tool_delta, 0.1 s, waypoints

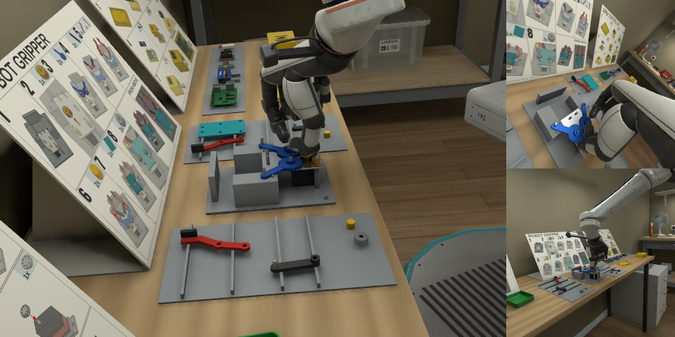R 26 398 754, -3 100 3, -43 -4 90, 7, tips 24 45 154, 25 84 157, 9 64 88, -14 61 79, -32 59 72. Camera 1255, -4 50 87, 100 9 0

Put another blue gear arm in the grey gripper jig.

R478523491502499509498t500502500i500500500m500499507r500497504l502499504
